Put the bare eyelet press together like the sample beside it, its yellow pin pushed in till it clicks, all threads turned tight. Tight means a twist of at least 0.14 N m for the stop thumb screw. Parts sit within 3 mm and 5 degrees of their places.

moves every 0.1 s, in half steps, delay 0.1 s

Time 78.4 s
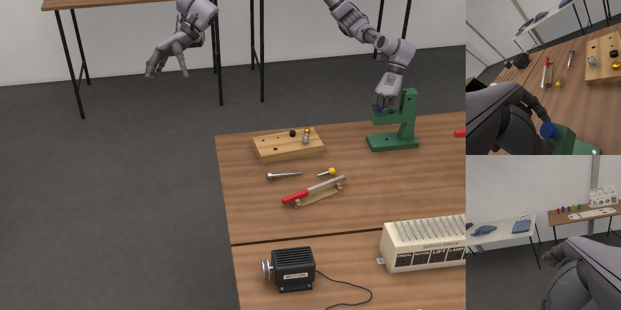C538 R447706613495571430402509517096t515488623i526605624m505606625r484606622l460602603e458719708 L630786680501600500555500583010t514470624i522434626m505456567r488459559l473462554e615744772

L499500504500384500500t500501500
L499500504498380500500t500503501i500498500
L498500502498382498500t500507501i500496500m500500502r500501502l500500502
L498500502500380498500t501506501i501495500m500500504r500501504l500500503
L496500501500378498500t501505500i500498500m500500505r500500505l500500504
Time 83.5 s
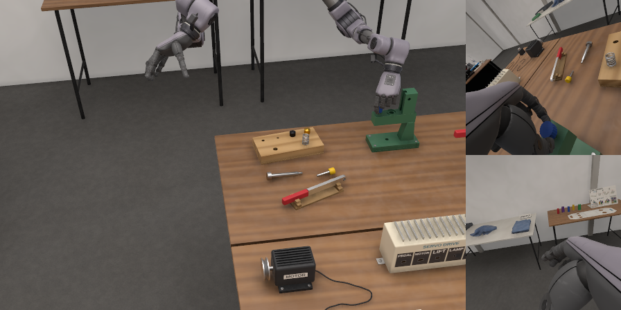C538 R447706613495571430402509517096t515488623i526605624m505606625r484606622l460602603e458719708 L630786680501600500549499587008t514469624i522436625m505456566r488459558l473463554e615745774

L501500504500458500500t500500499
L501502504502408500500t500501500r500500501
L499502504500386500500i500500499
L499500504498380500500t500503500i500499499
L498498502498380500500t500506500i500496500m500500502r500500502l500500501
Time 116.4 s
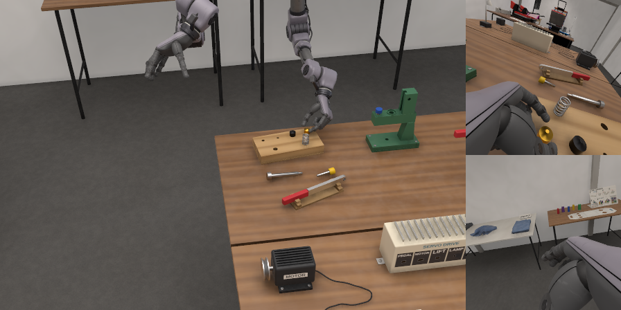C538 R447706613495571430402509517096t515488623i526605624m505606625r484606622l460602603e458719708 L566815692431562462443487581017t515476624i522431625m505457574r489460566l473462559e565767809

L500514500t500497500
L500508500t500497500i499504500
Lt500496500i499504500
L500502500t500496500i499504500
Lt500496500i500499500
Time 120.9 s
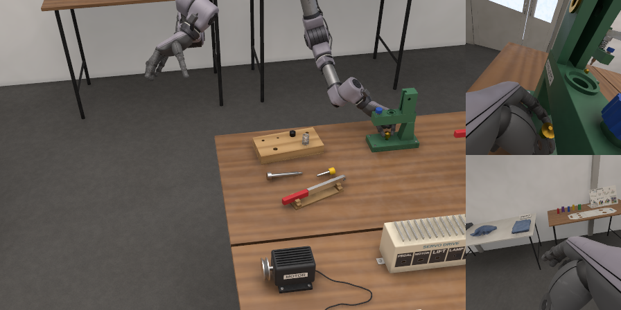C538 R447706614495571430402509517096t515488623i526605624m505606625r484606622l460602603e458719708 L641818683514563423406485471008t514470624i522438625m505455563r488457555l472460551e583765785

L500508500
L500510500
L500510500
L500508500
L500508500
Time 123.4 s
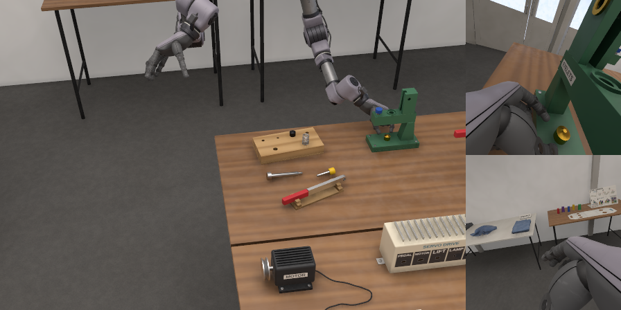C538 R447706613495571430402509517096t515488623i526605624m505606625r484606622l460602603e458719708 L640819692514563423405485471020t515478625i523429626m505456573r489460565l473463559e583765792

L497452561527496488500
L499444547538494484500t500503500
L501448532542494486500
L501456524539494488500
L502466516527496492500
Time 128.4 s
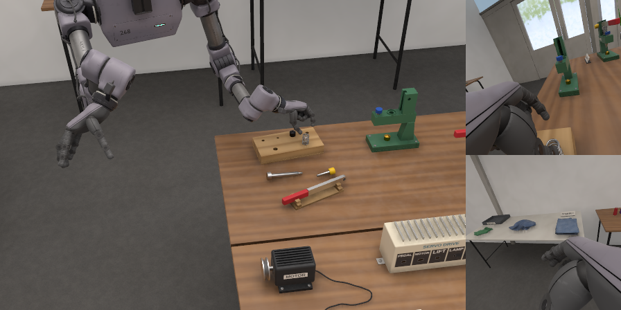C538 R407706515513571431401509490096t515488623i526605624m505606625r484606622l460602603e393719609 L561800674536592488421523443025t515481625i523426626m505456574r489460566l473463559e485765737

hold
hold
L500508500
L500516500
L500524500
L500528500500498500500t500497500i500503500
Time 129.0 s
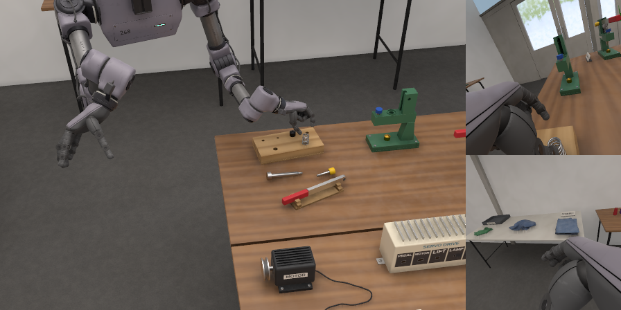C538 R407706515513571431401509490096t515488623i526605624m505606625r484606622l460602603e393719609 L561802674536593489421524443025t515481625i523426626m505456574r489460566l473463559e484766737

L502530500t500494500i499506500
L500528500t500494500
L500526500t500495500i499506500
L500522500t500495500i499506500
L500514500t500495500i499506500
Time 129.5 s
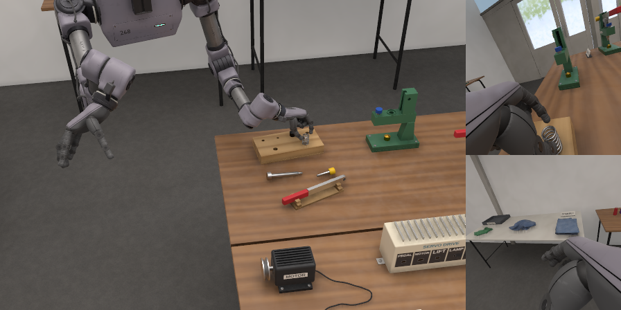C538 R407706515513571431401509490096t515488623i526605624m505606625r484606622l460602603e393719609 L561809674536593490422524442015t515475625i522433626m505456574r489460566l473463559e483766735

L500508500t500498500
Lt501496499i500506498m500500499r500500499
Lt501492498i499510497m500500497r500500497l500500498
Lt501488497i499512496
Lm500500497r500500497l500500497
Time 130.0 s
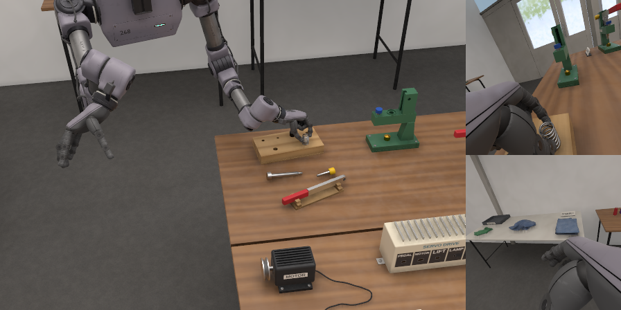C538 R407706515513571431401509490096t515488623i526605624m505606625r484606622l460602603e393719609 L561811674536593489422524442011t515472625i522437626m505456573r489460565l473463559e483766735

L500500500t502487497i499512496m500500497r500500497
L500494500m500500497r500500497l500500498
L502484500500500498500m500500497r500500497l500500498
L508464499
L522446497m500500497r500499497l500499498
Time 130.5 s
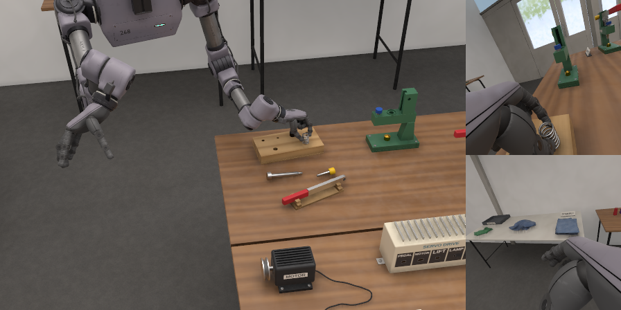C538 R407706515513571431401509490096t515488623i526605624m505606625r484606622l460602603e393719609 L561810674536593490422524442010t514472625i522437626m505456568r489460560l473463555e483766735

L560442493502498498500
L596446490505494495500m500500497r500499498l500499498
L614446490505492495500
L614444494503492495500m500499498r500499499l500499498
L609442499503492495500
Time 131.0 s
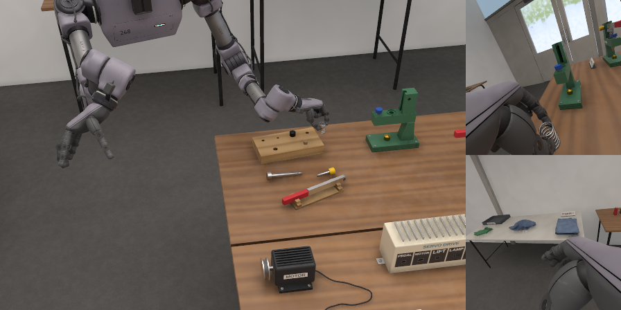C538 R407706515513571431401509490096t515488623i526605624m505606625r484606622l460602603e393719609 L579796672539592493424527440010t514472625i522438626m505456564r488458557l473461552e499762731

L605438501501494496500
L603432501499494496500
L602428506499494496500
L602432510500494498500
L605442513500494500500
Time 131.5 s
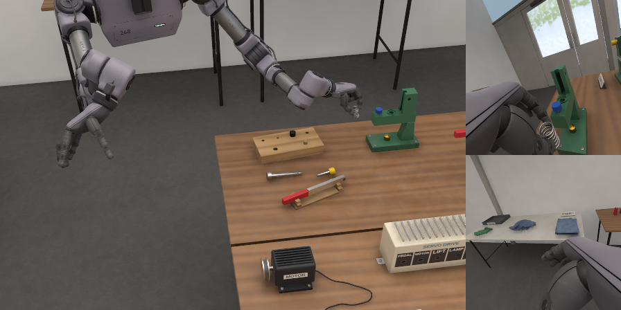C538 R407706515513571431401509490096t515488623i526605624m505606625r484606622l460602603e393719609 L608779673542591496429530436010t514472625i522438626m505455563r488458556l472461551e520751724

L608462521498494502500
L607484529497492505500
L594510535495492505500
L574530534495494507500
L542544522
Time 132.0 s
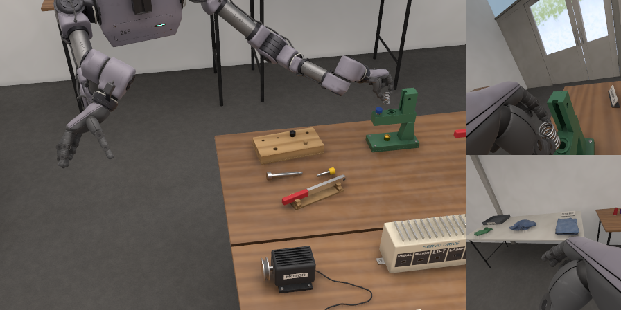C538 R407706515513571431401509490096t515488623i526605624m505606625r484606622l460602603e393719609 L635771679539592496433526431010t514472625i522438626m505455563r488458556l472461551e533738713

L515546508
L498540498
L496528499
hold
L500504500
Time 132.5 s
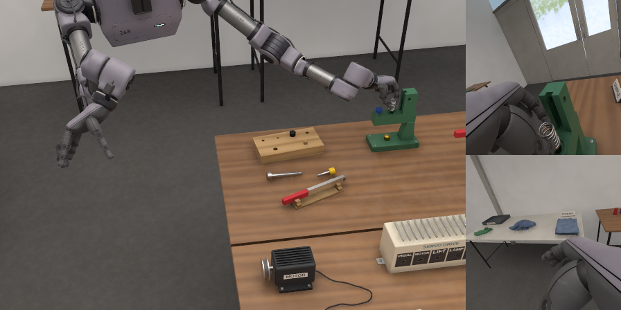C538 R407706515513571431401509490096t515488623i526605624m505606625r484606622l460602603e393719609 L641781682537593496433524430010t514472625i522438626m505455563r488458556l472461551e534735706

Lt504487496r500499500l500499500
hold
hold
L502500500498500502500
L502502500497500505500
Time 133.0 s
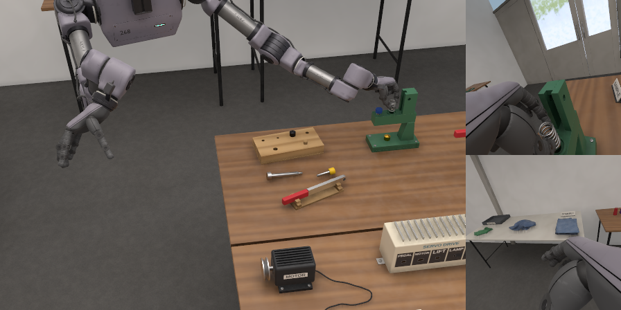C538 R407706515513571431401509490096t515488623i526605624m505606625r484606622l460602603e393719609 L641781682538593496433524430010t515472624i522437626m505455563r488457556l472460551e534735706

L502500500495500505500
L502502500495500505500
L502502502495500505500
L502500502495500505500
L502500502497500505500
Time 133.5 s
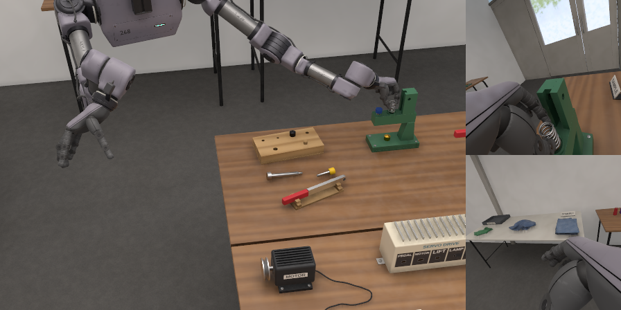C538 R407706515513571431401509490096t515488623i526605624m505606625r484606622l460602603e393719609 L641782682534594492432518429010t515472624i522437626m505455563r488457556l472460551e535734706

L500502502497500505500
L500504500
L500504500
L500506500
L500506500
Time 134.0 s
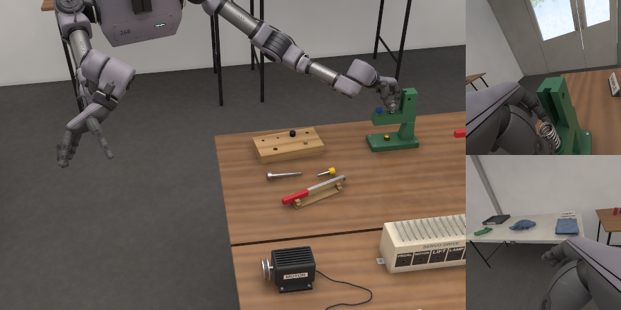C538 R407706515513571431401509490096t515488623i526605624m505606625r484606622l460602603e393719609 L641783682531595489432514429010t515472624i522437626m505455563r488457556l472460551e535733706

L500506500
hold
L500502500
L500502500
hold
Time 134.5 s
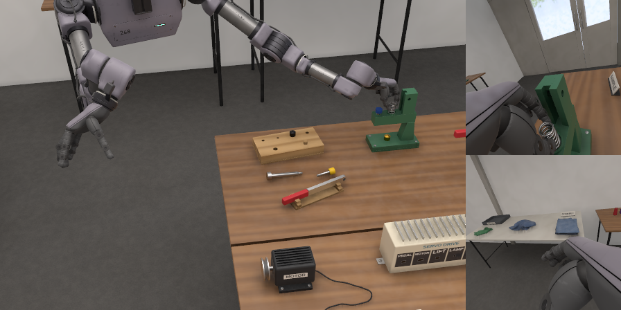C538 R407706515513571431401509490096t515488623i526605624m505606625r484606622l460602603e393719609 L641784682531594490432515429010t515472624i522437626m505455563r488457556l472460551e535733705

L500502500
hold
hold
Lt501491498i499509497
L500500500t501497499i500503499
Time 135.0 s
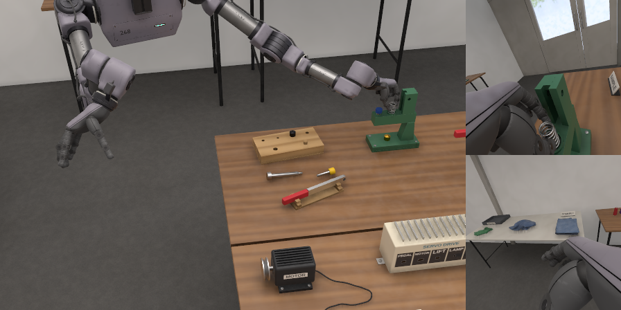C538 R407706515513571431401509490096t515488623i526605624m505606625r484606622l460602603e393719609 L641784682531594489432515429010t515471624i522437626m505455563r488457556l472460551e535733705

Lt500501500i500499500
hold
Li500499500
Lt500501500
Lt500503500i500497500
Lt501507500i501492500m500501503r500501503l500501502
L500498500t501505500i501494500m500500506r500501505l500501504
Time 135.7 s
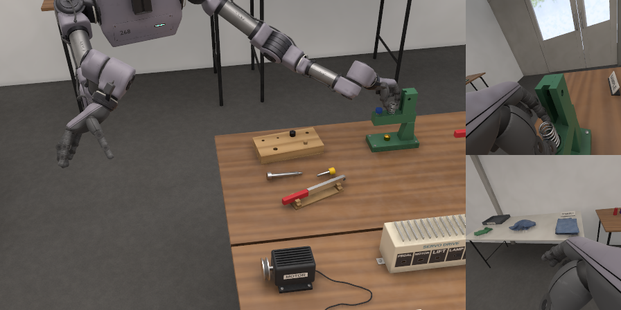C538 R407706515513571431401509490096t515488623i526605624m505606625r484606622l460602603e393719609 L641784682531594490432515429016t515475624i522434626m505455563r488457556l472460551e535733705

L500494500m500500506r500501505l500501504
L500488500m500500506r500501505l500501505
L500480500m500501505r500501504l500501504
L500470502m500501504r500502504l500501503
L495468493502504500500
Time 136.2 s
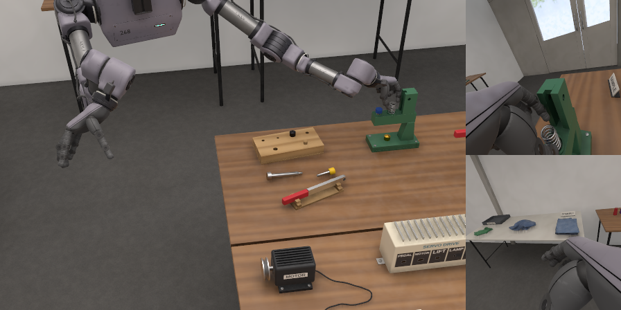C538 R407706515513571431401509490096t515488623i526605624m505606625r484606622l460602603e393719609 L641781682531594489432515428022t515479624i523429626m505456573r489459564l473462558e535733706

L485472480506512501500
L471488464510522503500l500500501
L459508451514530502500
L441528442517538504500
L426538434521546503500
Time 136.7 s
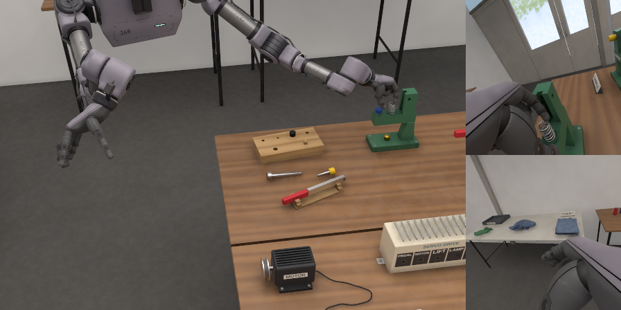C538 R407706515513571431401509490096t515488623i526605624m505606625r484606622l460602603e393719609 L634778674529596493420519443021t515479624i523429626m505457574r489460566l473462560e533737711

L411544432523550503500
L404544435523550503500
L399544442521550503500
L391544447521552505500
L386544454519554505500t500503500i501496500
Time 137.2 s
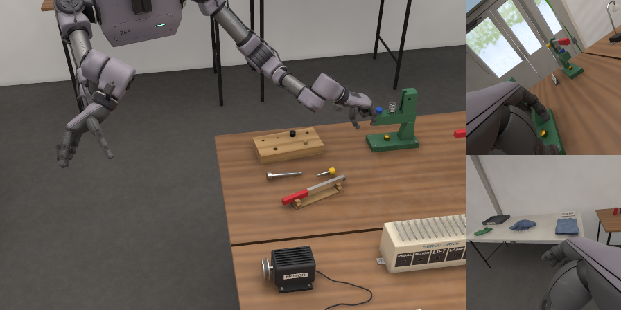C538 R407706515513571431401509490096t515488623i526605624m505606625r484606622l460602603e393719609 L609789657524597501404524489021t515479624i523429626m505457574r489460566l473462560e521750716

L387542458517552504500t500505500i501495500
L385540460517552504500
L385538462517554504500
L381536460514556502500
L384534464512554502500
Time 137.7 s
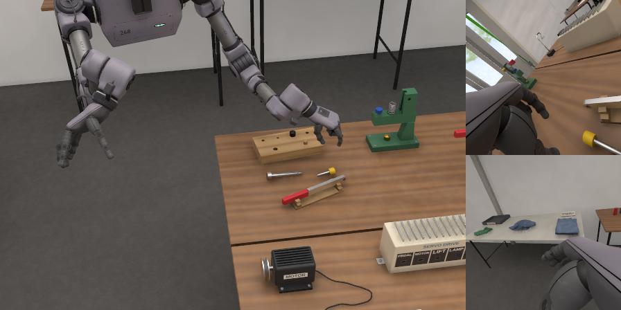C538 R407706515513571431401509490096t515488623i526605624m505606625r484606622l460602603e393719609 L578799646524597506410519540029t515484624i523424626m505457574r489460566l473462560e504760723

L382534466510554503500
L378536467510554501500
L377536471510554501500
L380534477510550501500
L388530480508546499500
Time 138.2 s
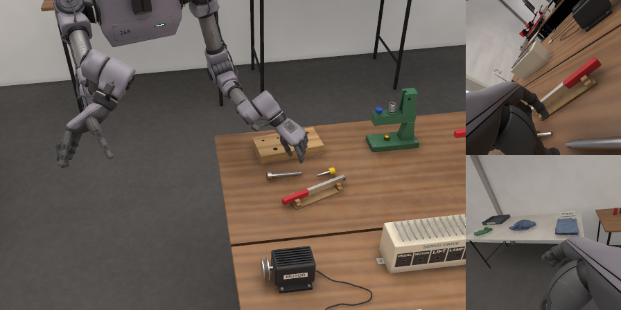C538 R407706515513571431401509490096t515488623i526605624m505606625r484606622l460602603e393719609 L547808638526596504440513579029t515484624i523424626m505457574r489460566l473462560e482767726

L398526482506540499500
L421518487504532499500
L448512491502520500500
L473506496500512500500
hold
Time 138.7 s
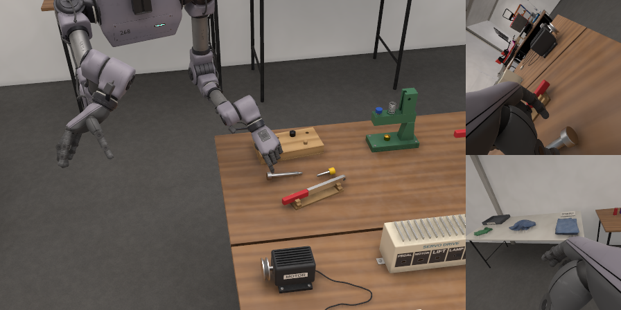C538 R407706515513571431401509490096t515488623i526605624m505606625r484606622l460602603e393719609 L526813635529596500465510593029t515484624i523424626m505457574r489460566l473462560e464768726

L498500500
hold
hold
L500506500
L502514500
L502522500
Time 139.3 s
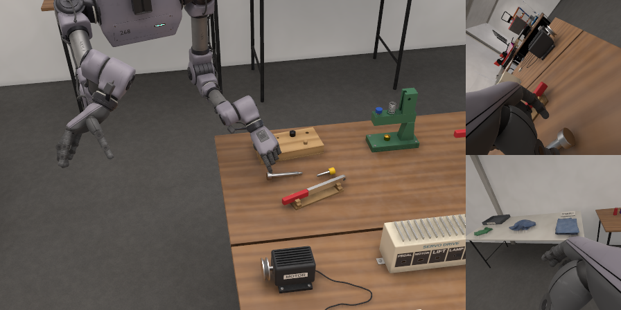C538 R407706515513571431401509490096t515488623i526605624m505606625r484606622l460602603e393719609 L525814635528596500466510593029t515484624i523424626m505457574r489460566l473462560e463768727

L500528500t500499500i500501500
L500530500t500495500i500504500
L500530500t500494500i500505500
L500528500i500505500
L500524500t500496500i500506500
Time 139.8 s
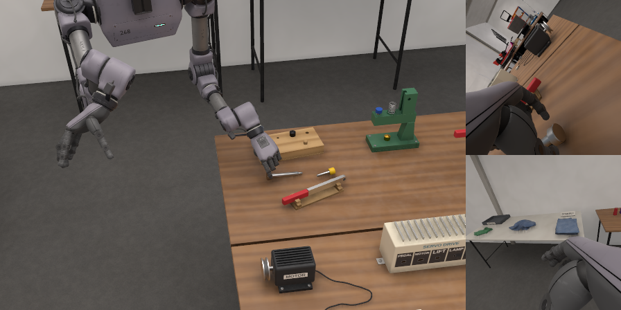C538 R407706515513571431401509490096t515488623i526605624m505606625r484606622l460602603e393719609 L525821634528596500466510593023t515480624i523427626m505457574r489460566l473462560e464768726

L500516500t500497500i500506500
L500510500t500496500i500506500
L500504500t500496500i500501500
L500502500t500501500i500502500
Lt501482495i498520493m500500499r500499499l500500498
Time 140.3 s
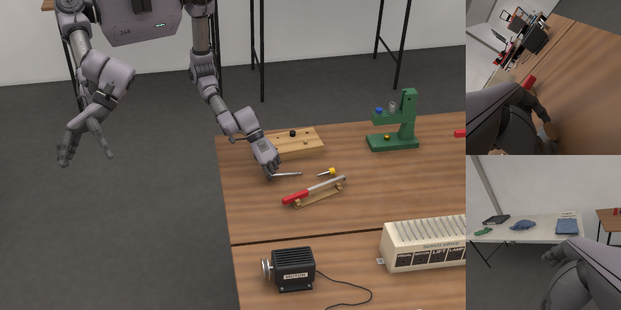C538 R407706515513571431401509490096t515488623i526605624m505606625r484606622l460602603e393719609 L525825634528596500466510593015t515475624i522434626m505457574r489460566l473462560e464768726

Lt504465486i497537482m500500497r500500497
Lt506454477i496543472l500500497
L500496500t507455477m500500497r500500497
L500490498t509454476i496544471m500500497r500500497l500500498
L500480498t513456477m500500497r500500497l500500498
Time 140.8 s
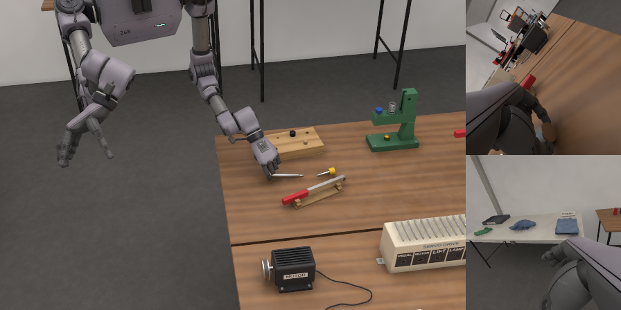C538 R407706515513571431401509490096t515488623i526605624m505606625r484606622l460602603e393719609 L525825635528596500466510593010t509472623i522437625m505457571r489460563l473462557e464768726

L500470498m500500497r500500497l500500498
L504464499500498500500
L508460499498494502500t515458478m500500497r500499497l500499498
L521454495491486507500
L539452488484474512500t515458478i496546470m500500497r500499498l500499498
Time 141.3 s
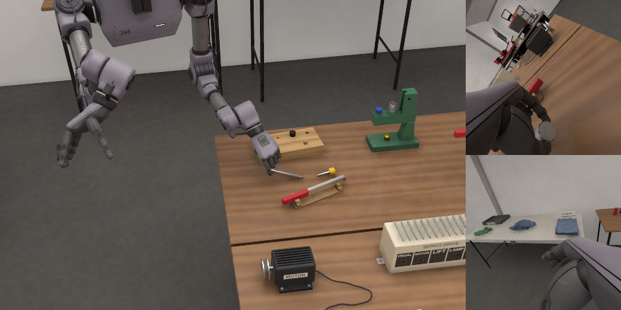C538 R407706515513571431401509490096t515488623i526605624m505606625r484606622l460602603e393719609 L526817634528596500464510593009t509470623i522435625m505456566r489460558l473462554e464768726

L553452486478466515500
L558450484472462518500
L557452486472462518500t513457477m500499499r500498499l500499499
L560450483470460518500
L564450483472462516500
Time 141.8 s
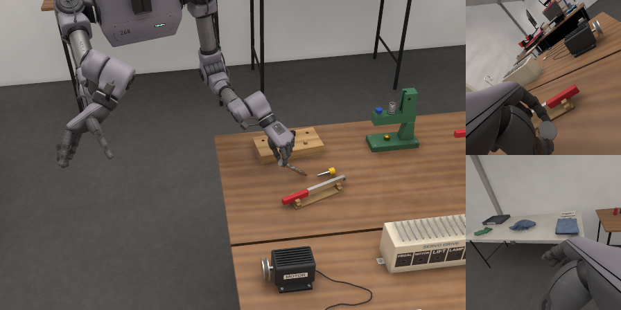C538 R407706515513571431401509490096t515488623i526605624m505606625r484606622l460602603e393719609 L538805631515598486437520575010t512471623i522435625m505456563r488458556l472461552e476768726

L570450484472462516500
L579446485472462516500
L585446486472462514500
L585446488473464512500
L578452493479470509500
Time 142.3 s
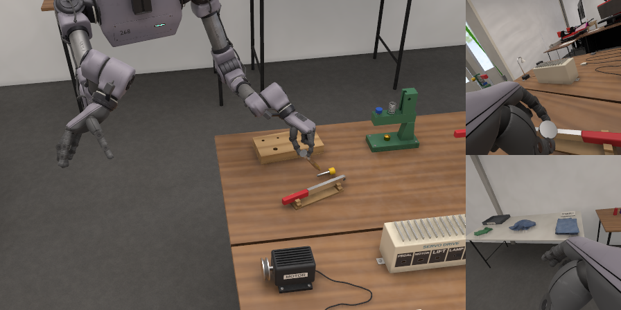C538 R407706515513571431401509490096t515488623i526605624m505606625r484606622l460602603e393719609 L557791625508593464412524541011t514471623i522434625m505455563r488457555l472460551e492765724

L562462495485476506500
L546472497488482504500
L526484498494490501500
L510494501498496500500
L502498500
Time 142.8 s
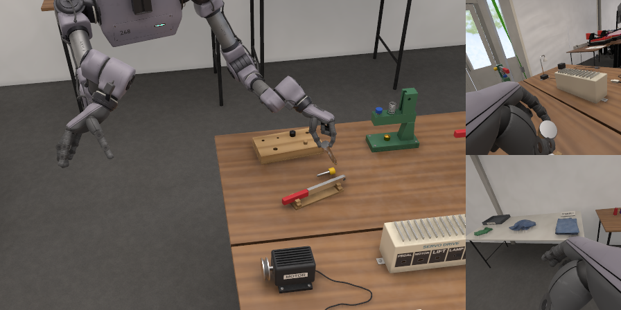C538 R407706515513571431401509490096t515488623i526605624m505606625r484606622l460602603e393719609 L572782624511588454405522520011t514471623i522434625m505455563r488457555l472460551e503761721

L500498500
hold
B503499506
B511497520
B521495538
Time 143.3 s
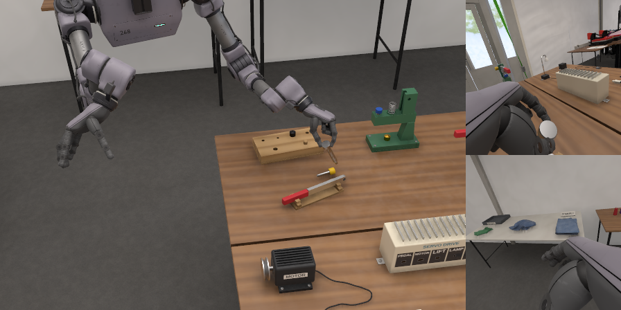C538 R408706515514571431401509490096t515488623i526605624m505606625r484606622l460602603e393719609 L573782624511588454404522519011t514471623i522434625m505455563r488457555l472460551e503761721

B530493553
B534492561
B534492561
Lt511458477i497548469 B529493552
B521495538
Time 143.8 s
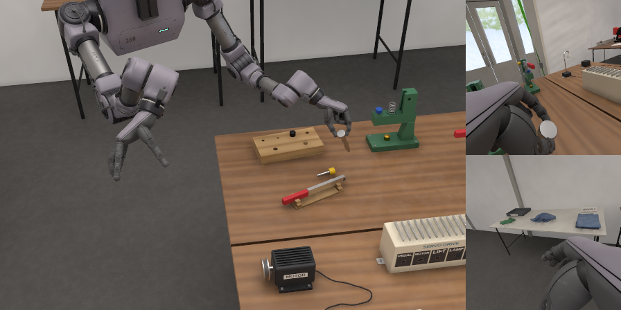C538 R447706503526571435404509472096t515488623i526605624m505606625r484606622l460602603e415719592 L589782640519588456402522502011t514471623i522434625m505455563r488457555l472460551e502761723

B510497518
hold
hold
hold
Lt506458478
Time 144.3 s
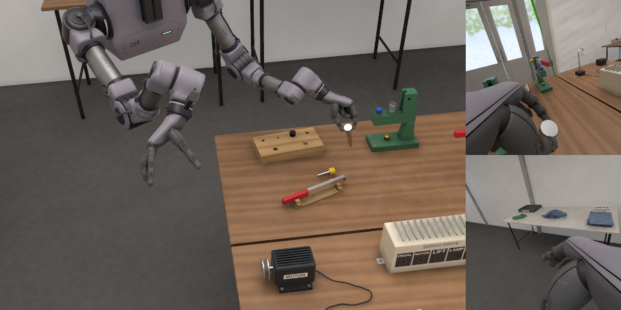C538 R462706500530571437407509465096t515488623i526605624m505606625r484606622l460602603e424719587 L594783647522588458403522495011t519471623i522434625m505455563r488457555l472460551e502761723

hold
hold
L513486506496494501500
L526472514492488501500
L546454526488480500500
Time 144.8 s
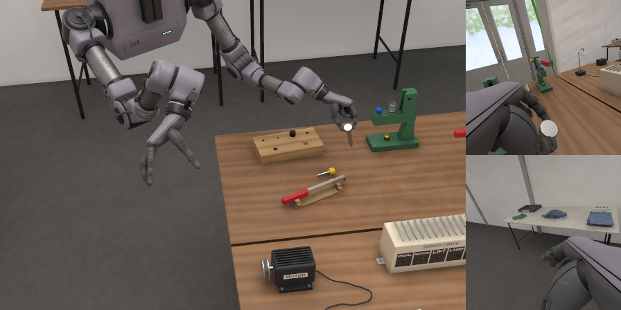C538 R462706500530571437407509465096t515488623i526605624m505606625r484606622l460602603e424719587 L595782647523588457403522493011t517470623i522434625m505455563r488457555l472460551e503761723

L557442532484472500500
L566430535478468499500
L568424535476466499500
L566422537476464499500
L562424538474462500500
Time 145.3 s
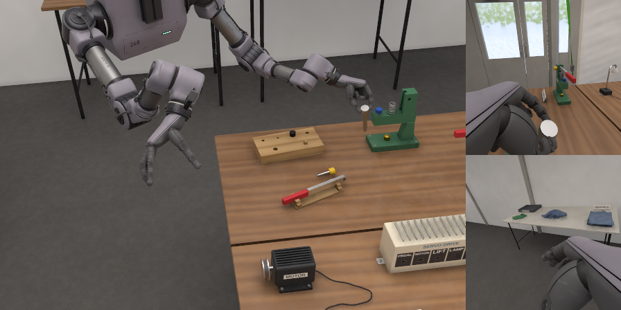C538 R462706500530571437407509465096t515488623i526605624m505606625r484606622l460602603e424719587 L610766655534580450408518466011t517470623i522433625m505455563r488457555l472460551e514754727

L560428540473460498500t506459478
L561430544473460498500
L562434550474458500500
L558442552474456500500
L553446557476454499500
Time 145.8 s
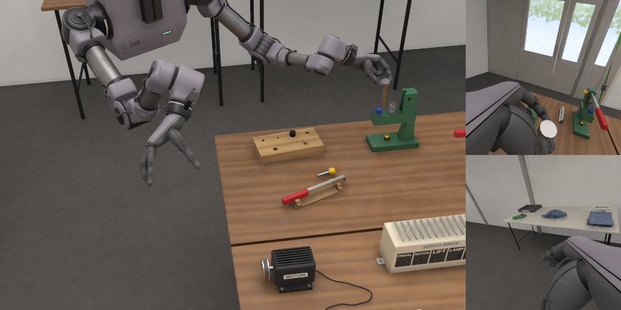C538 R462706500530571437407509465096t515488623i526605624m505606625r484606622l460602603e424719587 L627747666553567447426505433010t514470623i522434625m505455563r488457555l472460551e525745726

L547450558476456499500
L540458553477462497500
L531470546481468497500
L516498526490480499500
L505516509
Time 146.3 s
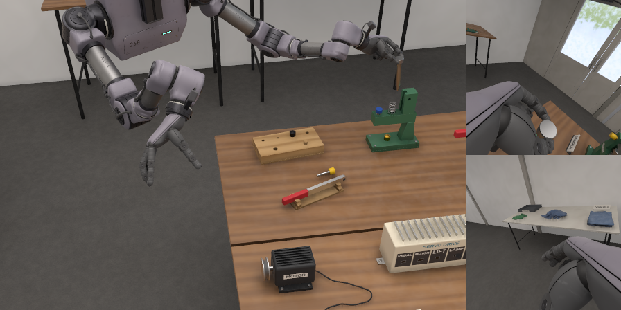C538 R462706500531571437407509465096t515488623i526605624m505606625r484606622l460602603e424719587 L640735681571555457455489411010t513470623i522434625m505455563r488457555l472460551e533738724

L500518502
hold
hold
Lt511459479
hold
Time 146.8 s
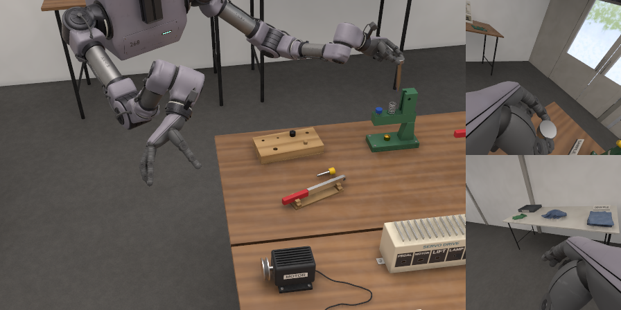C538 R462706500530571437407509465096t515488623i526605624m505606625r484606622l460602603e424719587 L640737682572555459458487410010t513470623i522434625m505455563r488457555l472460551e533738723

hold
L500506498
L502514498500500502500i497550468
L502522498499500506500
L502522498499500506500
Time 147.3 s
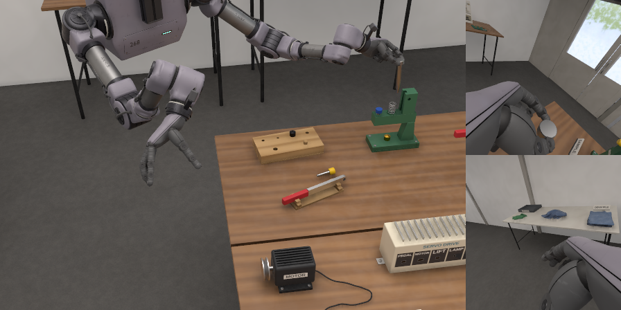C538 R462706500530571437407509465096t515488623i526605624m505606625r484606622l460602603e424719587 L640739682572556459458487410010t514469623i522433625m505455563r488457555l472460551e532739723

L500524498501500506500
L500526498501500506500
L500522498499500506500
L502516498
L502508500500500502500
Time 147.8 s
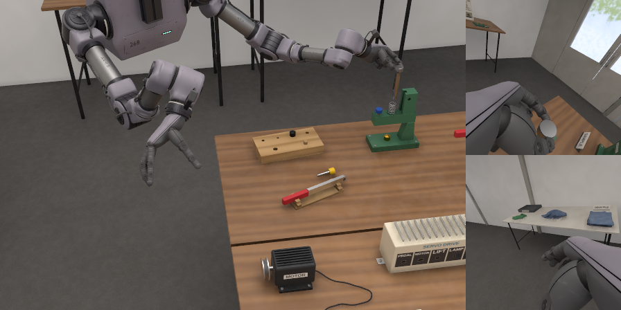C538 R462706500530571437407509465096t515488623i526605624m505606625r484606622l460602603e424719587 L640746682569559458459484410010t514469623i522433625m505455563r488457555l472460551e532740721

L500504500
hold
Lt511460479i497550467
hold
L500504500502500500500
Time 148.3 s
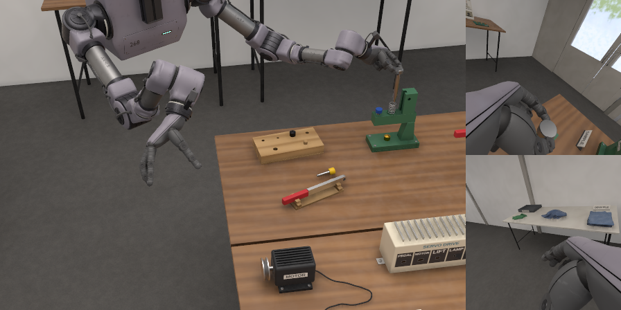C538 R462706500530571437407509465096t515488623i526605624m505606625r484606622l460602603e424719587 L640747681568560458459484410010t515469623i522433625m505455563r488457555l472460551e532740720

L500514502504500499500
L498524502504500499500
L498528500
L500530500
L500536500
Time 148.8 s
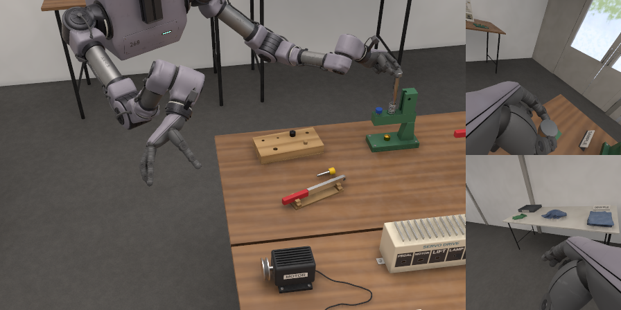C538 R462706500530571437407509465096t515488623i526605624m505606625r484606622l460602603e424719587 L640751682569561460459486410010t519470623i522433625m505455563r488457555l472460551e530741720

L500530498t505460479
L500530500
L500530500
L500528500
L500522500
